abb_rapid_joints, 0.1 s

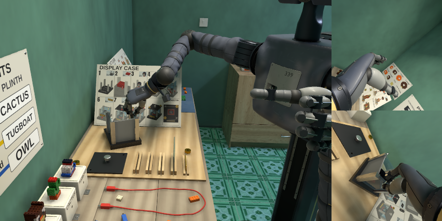R joints 103 76 -122 124 32 -69 62, 489 -406 130, 4 -40 -92, 100 -6 7, 0, tips 14 40 125, 24 53 126, 6 54 125, -10 43 56, -22 42 51. L joints 25 19 16 140 0 -65 95, 516 364 481, 95 -28 14, -25 -95 -21, 96, tips 15 12 123, 21 -106 124, 4 -106 125, -13 -107 122, -28 -104 102. Torso joints 694. Base. Camera 792 610 608, -37 -84 -40, -92 40 3
T_ROB_R: MoveAbsJ [102.8,76.2,-122.0,123.9,31.9,-68.9,62.1], vmax, fine, tool0;
T_ROB_R: g_MoveTo 0.0;
T_ROB_R: Set_thumb [14.1,40.0,124.6];
T_ROB_R: Set_index [23.7,52.7,126.2];
T_ROB_R: Set_middle [5.7,54.1,125.0];
T_ROB_R: Set_ring [-10.0,43.1,55.6];
T_ROB_R: Set_little [-21.8,41.5,50.7];
T_ROB_L: MoveAbsJ [24.5,19.1,16.2,139.8,-0.4,-64.8,95.2], vmax, fine, tool0;
T_ROB_L: g_MoveTo 96.0;
T_ROB_L: Set_thumb [15.0,12.0,123.1];
T_ROB_L: Set_index [21.1,-105.6,124.2];
T_ROB_L: Set_middle [4.0,-106.2,125.3];
T_ROB_L: Set_ring [-12.6,-106.9,121.5];
T_ROB_L: Set_little [-28.2,-104.4,102.2];
Set_torso [693.9];
Set_base [0.0,0.0,0.0];

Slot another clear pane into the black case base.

T_ROB_R: MoveAbsJ [99.1,76.4,-119.1,123.6,30.7,-68.8,62.3], vmax, fine, tool0;
T_ROB_R: Set_thumb [17.4,62.7,115.4];
T_ROB_R: Set_index [20.9,40.9,121.1];
T_ROB_R: Set_middle [5.5,45.0,120.5];
T_ROB_R: Set_ring [-10.3,42.5,55.8];
T_ROB_R: Set_little [-21.1,40.7,51.2];
T_ROB_L: MoveAbsJ [24.3,19.0,16.3,139.8,-0.4,-64.5,95.2], vmax, fine, tool0;
Set_torso [695.3];
